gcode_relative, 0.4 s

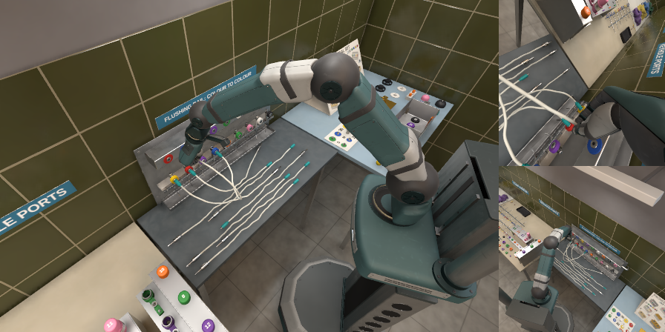R 682 -47 289, 7 -56 -82, 53 72 -45, 0, tips 13 40 125, 16 56 126, 7 45 63. Base. Camera 334 516 983, 18 -63 -75, -96 -28 1

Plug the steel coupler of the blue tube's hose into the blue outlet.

G91 G1 X4.6 Y-2.5 Z-1.3 A0.9 B-1.3 C-2.3 S0.0
